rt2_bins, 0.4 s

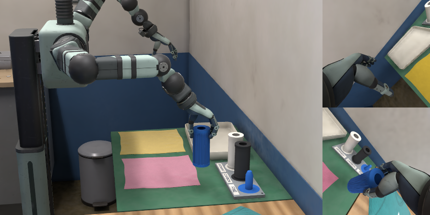R 497 -451 211, -1 0 -100, 100 1 -1, 48, tips 13 6 105, 17 67 106, 3 66 105, -10 61 102. L 443 153 330, 0 0 -100, -100 0 0, 81, tips 13 10 103, 18 -89 104, 3 -89 105, -11 -90 102. Base. Camera 208 -1929 780, 10 95 -30, 99 -11 -1

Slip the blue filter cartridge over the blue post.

0 201 122 129 128 128 105 149 128 128 128 128 128 128 128 128 128 128 128 128 128 128 128 128 128 128 0 128 128 128 128 128 128 128 128 128 128 128 128 128 128 128
